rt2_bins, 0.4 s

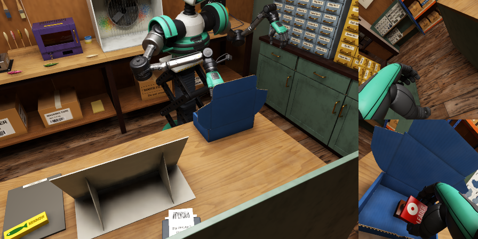R 529 -224 937, 10 -1 -99, 90 -41 10, 51, tips 16 13 124, 21 78 125, 3 79 125, -12 78 122, -27 75 109. L 382 423 1002, 0 1 -100, -99 14 0, 68, tips 15 -5 124, 21 -88 126, 4 -88 125, -13 -89 122, -26 -87 110. Base. Camera 1261 -996 1584, -66 47 -58, 62 79 -6

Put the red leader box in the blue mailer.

0 159 158 108 141 145 156 160 128 128 128 128 128 128 128 128 128 128 128 128 128 128 128 128 128 128 128 128 128 74 128 128 128 128 128 128 128 128 128 128 128 128 128 128 128 128 128 128
